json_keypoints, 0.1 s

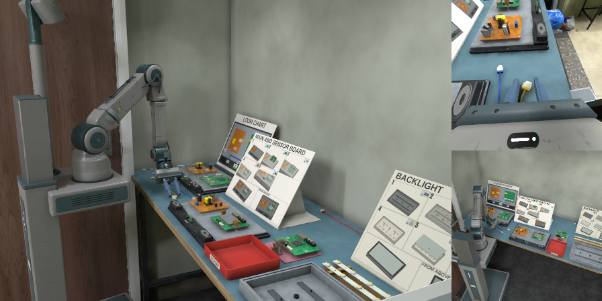R 366 -110 842, -9 -78 -62, -99 11 1, 31. Base. Camera -392 -1655 1431, 54 81 -23, 83 -55 0
{"arm": {"points": [377.3, -16.0, 915.5, 391.7, -112.7, 841.4, 341.2, -107.2, 841.9]}, "base": [0.0, 0.0, 0.000]}

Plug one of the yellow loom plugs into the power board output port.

{"arm": {"points": [398.3, -24.6, 923.7, 393.2, -115.5, 841.6, 345.4, -98.4, 841.3]}}
